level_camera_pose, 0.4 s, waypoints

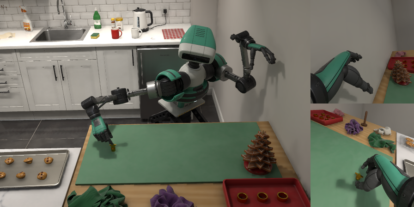R -259 1014 1451, 41 91 6, 14 0 -99, 30, tips 15 15 124, 15 76 125, 6 44 74, -10 40 66, -22 39 60. L 527 702 1647, 5 77 -64, -61 53 59, 96, tips 15 12 123, 21 -106 124, 4 -106 125, -12 -107 122, -28 -104 102. Base. Camera 1093, -1 49 87, 100 3 0
R435753613541591506514500401030t500500500i500500500m500500500r500500500l500500500 L632676662505577436439553559096t500500500i500500500m500500500r500500500l500500500 B500500500

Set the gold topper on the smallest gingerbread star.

R436766611541591506514500401030t500501500i500502500m500500501l500501500
